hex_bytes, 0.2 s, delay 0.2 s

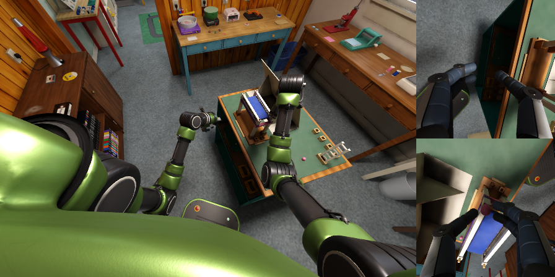R 352 598 489, -1 100 -1, -68 -1 -73, 25, tips 0 -22 146, 12 20 147, -12 20 147. L 19 694 474, 13 93 35, 89 -26 36, 34, tips 0 26 146, 12 -25 146, -12 -25 146. Base. Camera 835, 0 87 49, 100 0 0

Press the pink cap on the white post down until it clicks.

800800800800800800D2780082A7F88007D68018007E7800800800800800800800BBF800800800800800800800800800800800800
